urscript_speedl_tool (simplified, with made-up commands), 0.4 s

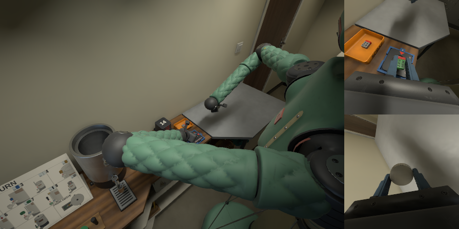R 353 830 1032, 42 61 67, 11 70 -71, 58. L 153 884 783, 53 57 62, 76 0 -64, 21. Camera 970, 0 67 74, 100 0 0

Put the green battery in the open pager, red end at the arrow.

right: speedl(in_tool([0.002, 0.000, -0.001, 0.00, 0.00, 0.00]), a=5)
right: rq_move(143)
left: speedl(in_tool([-0.015, -0.003, 0.083, -0.30, 0.12, 0.22]), a=5)
left: rq_move(225)
